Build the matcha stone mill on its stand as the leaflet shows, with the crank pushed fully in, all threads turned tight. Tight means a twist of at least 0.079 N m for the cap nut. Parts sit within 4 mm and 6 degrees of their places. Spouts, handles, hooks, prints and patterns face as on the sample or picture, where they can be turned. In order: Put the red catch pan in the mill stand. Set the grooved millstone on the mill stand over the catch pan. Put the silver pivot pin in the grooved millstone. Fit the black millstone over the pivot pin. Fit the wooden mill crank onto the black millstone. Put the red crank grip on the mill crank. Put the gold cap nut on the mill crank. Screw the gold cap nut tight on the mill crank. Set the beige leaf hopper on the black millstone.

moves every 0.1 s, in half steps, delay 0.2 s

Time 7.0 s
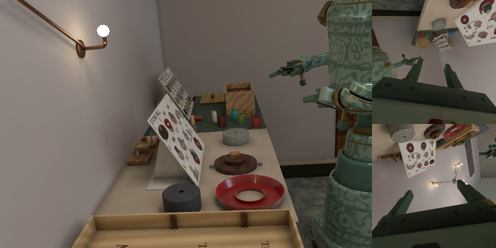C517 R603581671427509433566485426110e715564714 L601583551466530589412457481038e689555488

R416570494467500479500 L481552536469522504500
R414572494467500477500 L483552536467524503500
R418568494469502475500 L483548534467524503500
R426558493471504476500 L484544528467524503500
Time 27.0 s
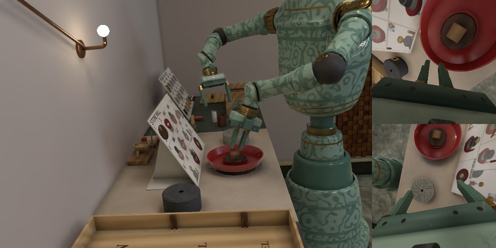C517 R527598638514591460406500466104e542532726 L534622559461592492591539515022e601547513

R523576552500498500500 L522514604525496489531
R529584559 L524514613528494486500
R530590561 L528516619529494484500
R529588559500498500500 L530516620531494485500
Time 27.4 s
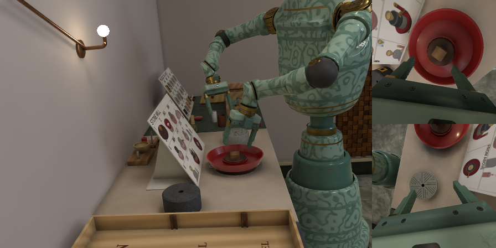C517 R531612646515591461406500465092e546535731 L538625578468595505592530523092e598551519

R526582555 L530516620530496487500
R522566545 L529516618528496486500
R516548533 L530518616525496487500
R507524518 L527522612522496490500
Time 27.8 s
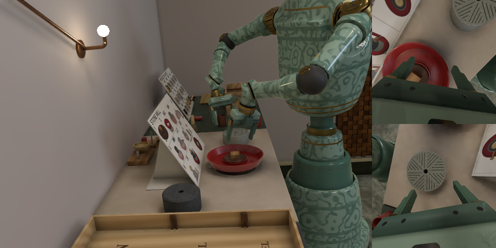C517 R537630658516591461407500464092e552540735 L544628603478595524594514532092e594558529

L526524605518496493500
L521520586513498495500
L518514563510498498500
L510508533
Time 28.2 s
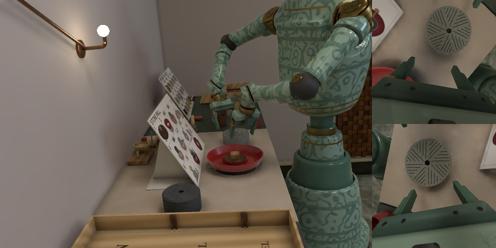C517 R538634661515591461407500464092e554542736 L549633625484592537593502536092e593566542

hold
hold
R502500501 L500500500
hold
L502498501
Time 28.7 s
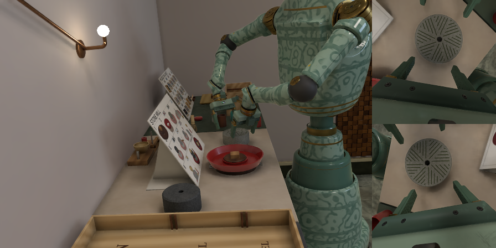C517 R538634661515591461407500464092e554542736 L551634631484591539593500536092e593569548

hold
hold
hold
R501506498 L500506500
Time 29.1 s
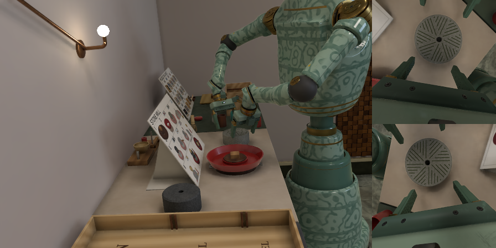C517 R538634662515591461407500464092e554542736 L551634631484591539593501536092e593569548

R502514496 L499514502
R505526493 L500524504501500498500
R508532492 L500530504
R508530492499498502500 L499528508
R507522490 L500522511
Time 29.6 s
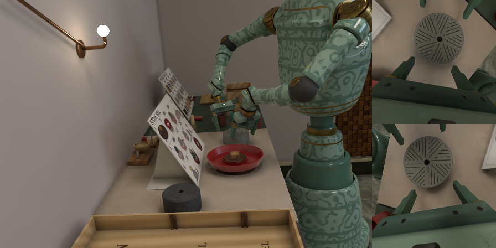C517 R538637661515591461407500464092e554544735 L551637632485591539593500536092e593570549

R506514485 L498512514e495500517
R507506484 L495504515
R508500482 L492498518
R508498482e491500490 L492500518
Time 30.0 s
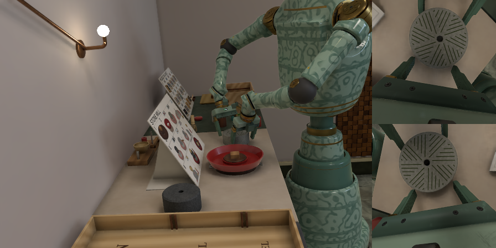C517 R540643659515591461407500463092e553547732 L551642634485591540593500536092e594572553

R510496478 L493498521
R510494476 L492494523
R511486474495500498500 L493486525
R511474474 L493474525
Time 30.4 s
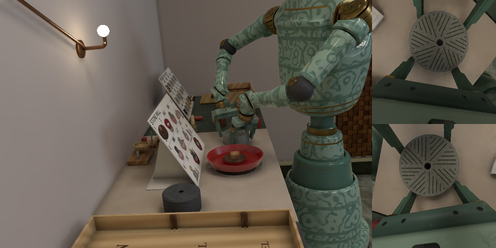C517 R540643657514592462407500464094e552547731 L550642635486591538593499536093e593571555

R511458474 L494458524
R512450473 L494446524
R512456473 L494450524
R513466475 L496460524
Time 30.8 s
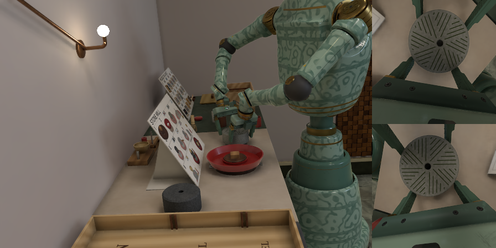C517 R540639657514592464407500464094e552545732 L549640636486592536593500536094e591569555

R513478475 L496472524
hold
hold
hold
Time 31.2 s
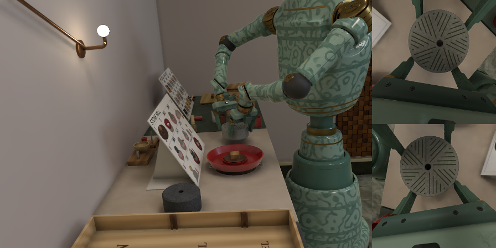C517 R540634657514592464407500464094e552542734 L549634636486592536593500536094e590567554

R512486457491502496500 L492476508509502504500
R511478435 L489468491
R509468414491504496500 L486460472510504502500
R508464403490506498500 L484458458510506502500
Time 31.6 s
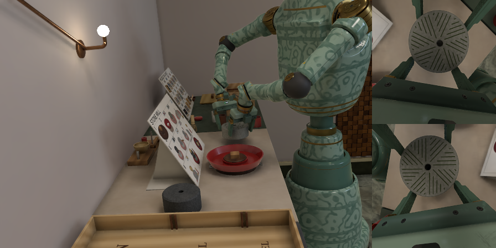C517 R540633655513592464406500465094e552543734 L549633634487593536594500535094e590567553

R505464395488508497500 L482460451512508503500
R505468393488508497500 L483468449512506503500
R504470391488506497500 L482474446510506502500
R503474388488506497500 L483478444510506502500
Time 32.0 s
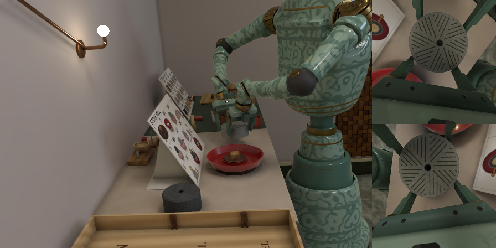C517 R539628641511593464405500470094e547545726 L546627619489592536596500530095e590562541

R503476388488508497500 L483480444512508503500
R503478388488508497500 L483480444512508503500
R502478387488508497500 L483482444510508502500
R500478386488508497500e476514420 L485486445510506502500
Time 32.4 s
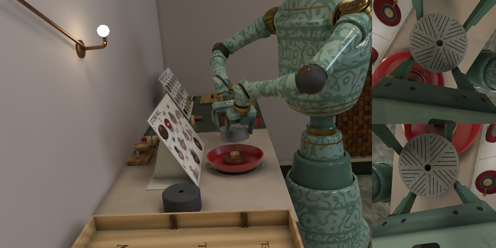C517 R537626624509593464403500476094e541549714 L543625602491592537597500524095e594558530

R501480389487508499500e481512419 L485490445511506500500
R501482389487508499500 L485492445511506500500
R500484391487508499500 L486492448510508502500
R499484397487506499500 L488494453510506502500
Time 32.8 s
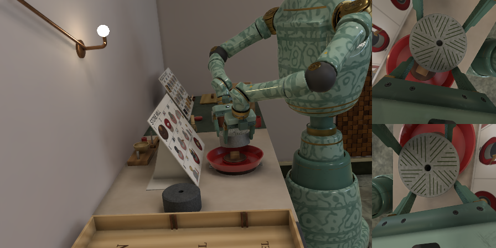C517 R535626607507593463402500482094e536552698 L540624584494592538598499518095e598555521

R500484415487506499500 L489494465510506502500
R502482431 L493494477
R504482451 L496494498508502501500
R504482467489502500500 L499494513
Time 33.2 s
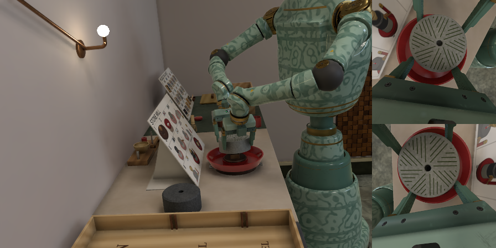C517 R534626592505593462401500487094e536554684 L537624570495592539599500513095e601553517

L499494522
hold
R505484478
hold
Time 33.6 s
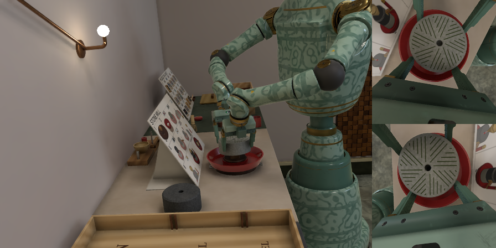C517 R534626590505592462401500487094e536555680 L537624567495592539599500513095e602553516

hold
R505484478494502499500 L500496526512502503500
R505486478497502501500 L500500526516502503500
R505490478499502502500 L500504526518502504500
R504492480501502503500 L501506529518502504500
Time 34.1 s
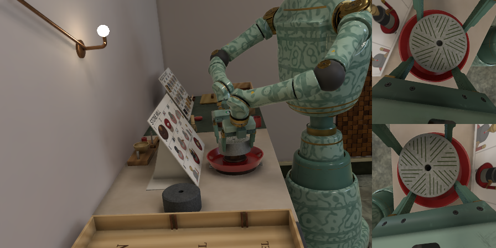C517 R534626590504593463401500488094e536555680 L537625567495591540599500512095e602553516

R506496481499502502500 L501510529516502503500
R506500481496502500500 L501510529514502502500
R506504481 L501508529
R504502480 L501504529
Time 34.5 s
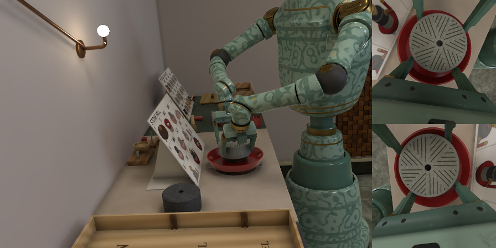C517 R534627590502595469401499488094e536554677 L537628567494589546599501512095e604556517

L501498527508502501500
R505488478
hold
hold
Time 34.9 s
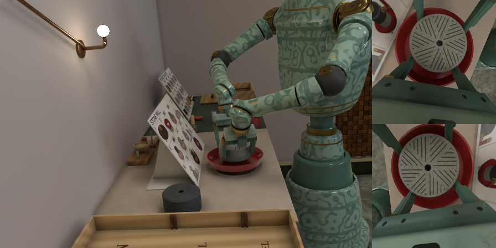C517 R534630590503595469401499488094e536555676 L537630567494588547599501512095e604558518

R505492478 L501496527
R505498478 L501502527
R505502478 L501506527
R505502478 L501506529
R505496478
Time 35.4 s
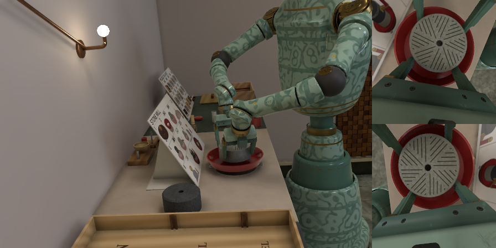C517 R534631590503595469401499489094e537556676 L537631567494588547599501512095e604558518

hold
hold
R505496489 L502504516
R503494499 L504504506
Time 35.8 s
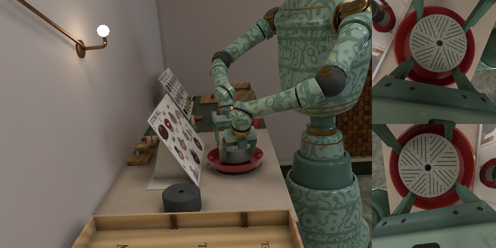C517 R534632590503595469401499489094e537556676 L537632567494588547599501512095e604559519

R502494501 L505504504
R502492501496500500517 L503498503502502501517
R500478511 L505484493
R498460525 L505466478
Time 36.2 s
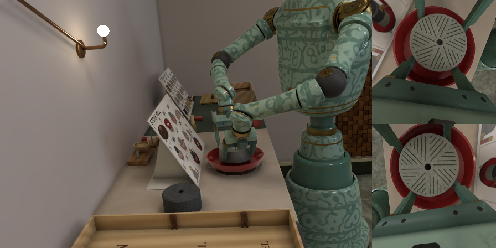C517 R534632590503594467401499489093e537557677 L537632567494587549599501511092e605560519

R496438540 L504444460
R496424544 L504432456e513458460
R498432530 L504438471e509462469
R500448511 L503452488e504474482
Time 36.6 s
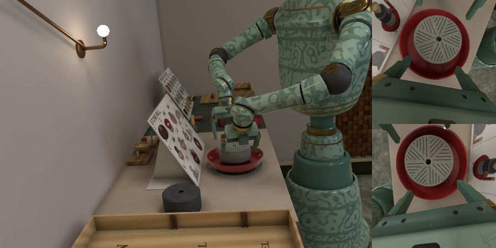C517 R533622596502594465401498489110e535553684 L538624561494587549599501511110e606556515

R500472500 L501474498e501488492
R500490500 Le499494497
hold
hold
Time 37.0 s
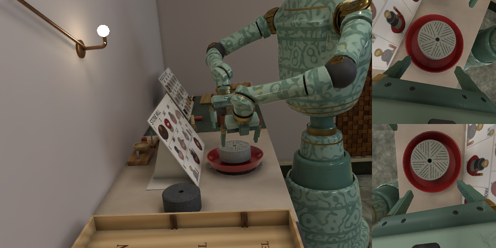C517 R533613599502594466401499489110e532547689 L538616559494587549599501511110e608550510

hold
B502500504
B506501511
B510502519
B514503526
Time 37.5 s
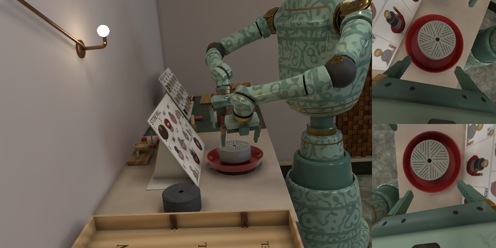C517 R533613598503594466401499489110e532547688 L538616559494587549599501511110e608550510

B517503532
B519504537
L502498501 B522504543
B524505547
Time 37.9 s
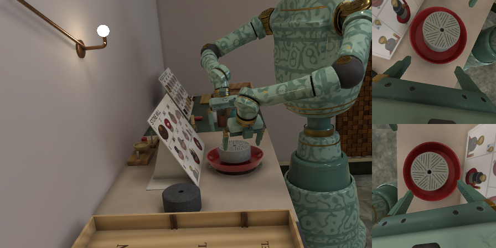C517 R531613588505594466402499482110e523547678 L539616549490587549598501518110e612550505

B525505548
B525505549
B525505549
B524505547
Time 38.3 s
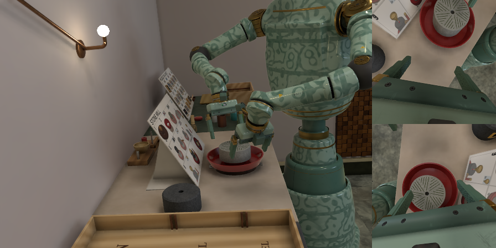C517 R529613569510594467405499469110e510547657 L542616531484587547595501531110e620550497

B523505544
B521505540
B519504535
B515503529
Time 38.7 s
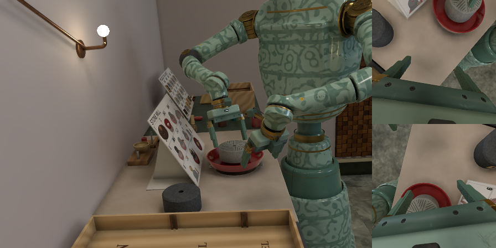C517 R530613548514594469410499456110e499547633 L548616512478587545590501543110e630550490

B511502522
B507501514
hold
hold
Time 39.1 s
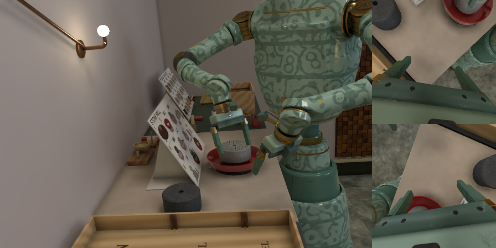C517 R532613535517594470414499448110e494547617 L553616501474587542586501551110e637550486

hold
hold
hold
R482486510500504500460
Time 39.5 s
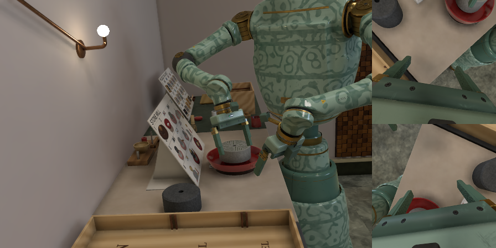C517 R532613534517594470415499448110e493547615 L554616500473587542585501552110e638550485

R462470523500508500460
R442454534503510500460
R429444540503514500460
R419436544503516500466
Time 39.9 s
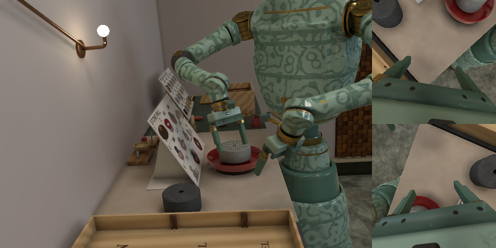C517 R528610536516594469413499450080e491544618 L554616500473587542585501552110e638550485

R417434545503516500500
R416434547503516500500
R414434548503516500500
R417436548504516499500
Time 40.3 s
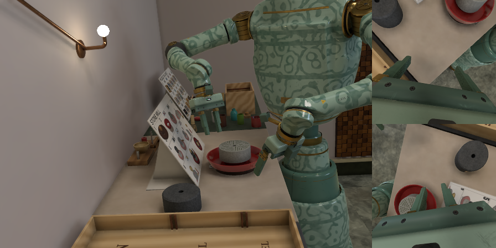C517 R512598545513594470409499459036e486535631 L554616500473587542585501552110e638550485

R416434547504516499500
R416434547503516500500
R414436548503518500500
R414448551503520500500
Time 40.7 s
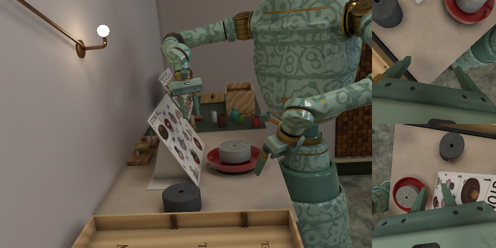C517 R495584555510595470404500470036e484527643 L554616500473587542585501552110e638550485

R413462555503522500500
R412478561506528500500
R409490566506534500500
R406500569506536500500
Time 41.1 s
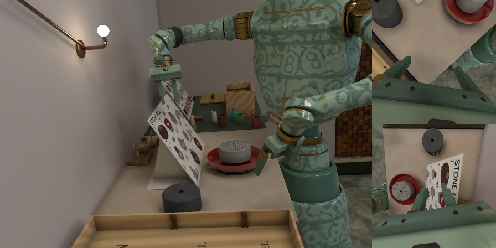C517 R476573566505595471401501485036e485521653 L554616500473587542585501552110e638550485

R409508569506536500500
R419524565506532500500
R429542562506526500500e506502519
R447564554504520502500
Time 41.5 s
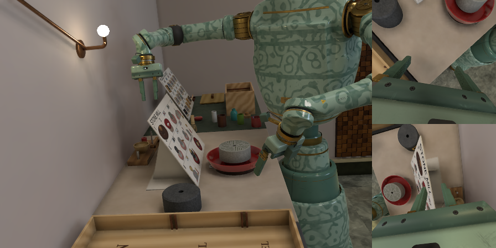C517 R457573579499597474400502509036e486520660 L554616500473587542585501552110e638550485

R460582548503514503500
R470598548501512502500
R473602548503510500500
R473602548503510500500
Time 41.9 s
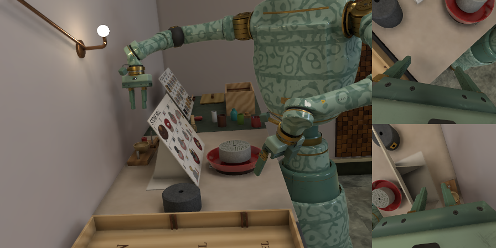C517 R445585591495597477403501525036e487523664 L554616500473587542585501552110e638550485

R473602545501510502500
R474600544501510502500
R477594541501508502500
R481578536501508502500
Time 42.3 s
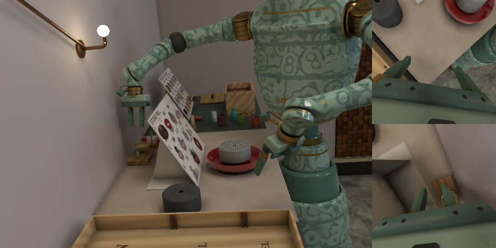C517 R438607601494598479405501532036e488530663 L554616500473587542585501552110e638550485

R485558526
R493532514
R498510504
hold
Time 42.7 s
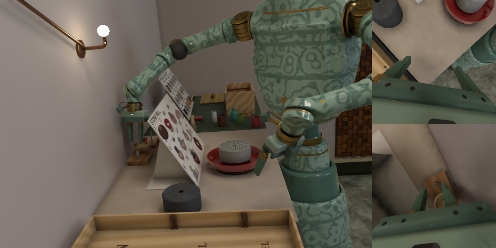C517 R434624608493598480407501537036e489537660 L554616500473587542585501552110e638550485

hold
R502498499500502500500
hold
hold
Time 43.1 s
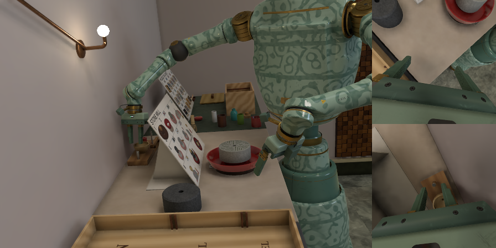C517 R434625609492598480407500537036e489538659 L554616500473587542585501552110e638550485

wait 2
R500510500
R500524500
R502538499
R502546499
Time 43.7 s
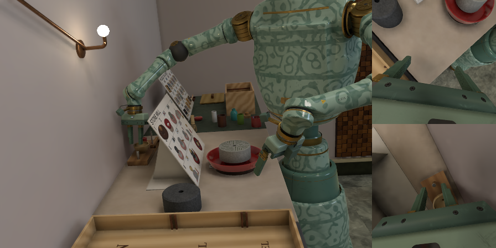C517 R434627609492598480407500538036e489538659 L554616500473587542585501552110e638550485

R500546497
R500538497
R500528497e503512479
R500518500e502506485
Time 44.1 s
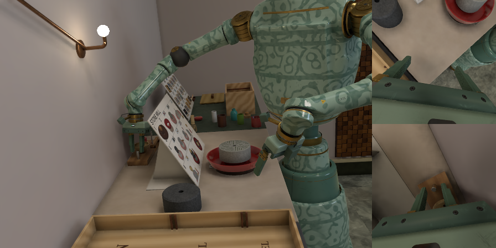C517 R434636608493598480407501537036e489544654 L554616500473587542585501552110e638550485

hold
R501502502
hold
R500498500501500502464
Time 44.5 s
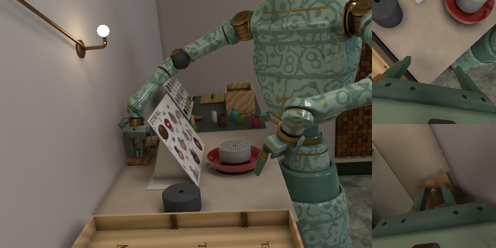C517 R434639608492598480407500538036e490546651 L554616500473587542585501552110e638550485

R500498500
hold
hold
R500494500
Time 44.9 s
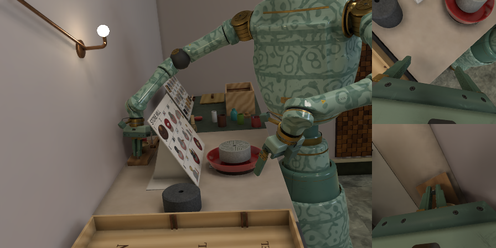C517 R434639608492598481407500538010e490546651 L554616500473587542585501552110e638550485

R500486500
R501470502
R501454502
R501448502
R502452499
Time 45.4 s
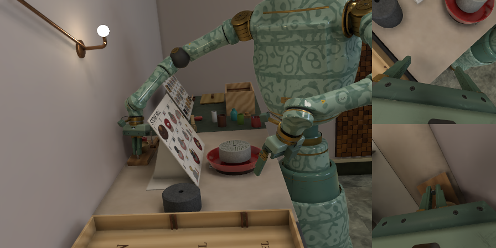C517 R434636608492598481407500538010e489544653 L554616500473587542585501552110e638550485

R500468500
R500484500
hold
hold
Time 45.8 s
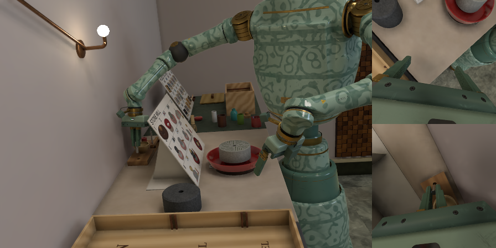C517 R434627608492598481407499538010e488539658 L554616500473587542585501552110e638550485

hold
R507482499500496500500
R514462498500490500500
R523434499499484498500
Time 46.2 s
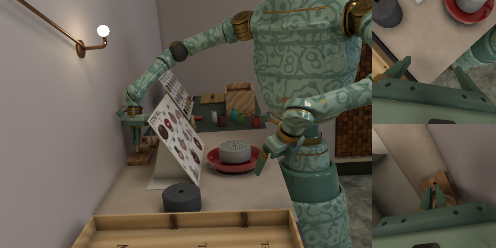C517 R434626608492598481407500537010e488538658 L554616500473587542585501552110e638550485

R531414499499482498500
R536398498500478500500
R540392497500476500500
R540388497499474498500
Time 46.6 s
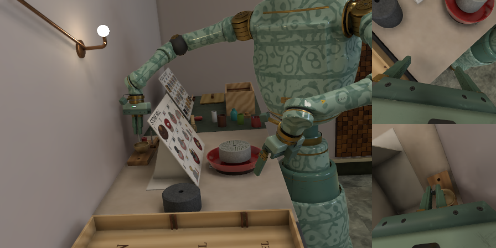C517 R439612607494598480404499527010e489532665 L554616500473587542585501552110e638550485

R540388497500474497500
R539388496500474497500
R539388496502476499500
R540390497500476500500
